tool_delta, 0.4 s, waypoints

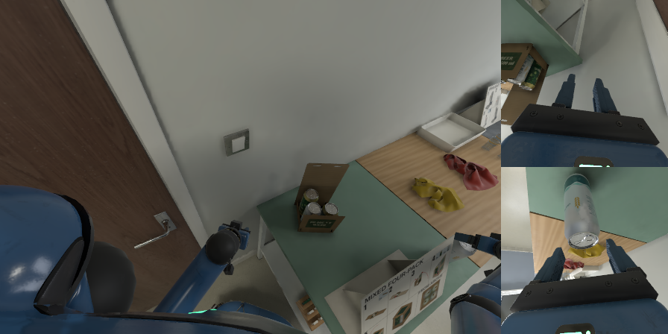R 814 731 259, 26 82 51, -89 0 45, 78. L -37 692 288, 17 82 55, -96 0 29, 36. Base. Camera 918, 0 76 65, 100 0 0

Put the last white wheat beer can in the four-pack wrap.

R505500507500500500460 L500500500 B500500500
